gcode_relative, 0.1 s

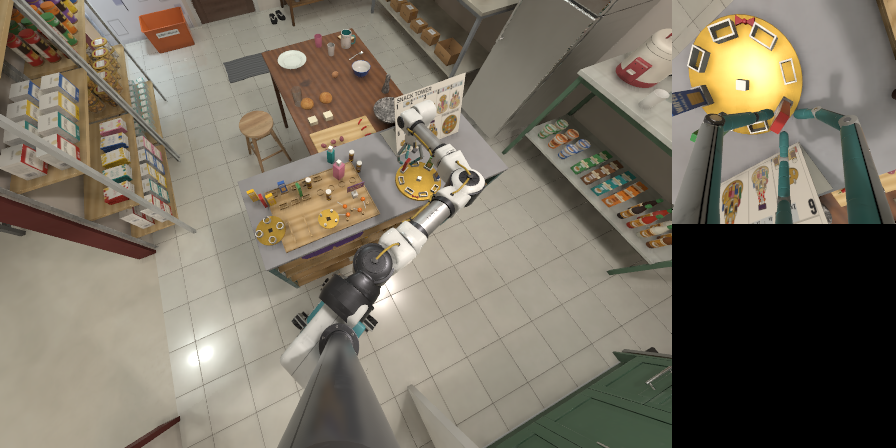R 221 -838 96, -6 -3 -100, 100 2 -6, 35, tips 0 -25 199, 21 12 199, -20 12 199. Base. Head -50 68. Camera 23 -57 1040, 24 -28 -93, -76 -65 0

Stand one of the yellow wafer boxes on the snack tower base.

G91 G1 X0.1 Y0.1 Z16.1 A0.0 B0.0 C0.0 S35.1
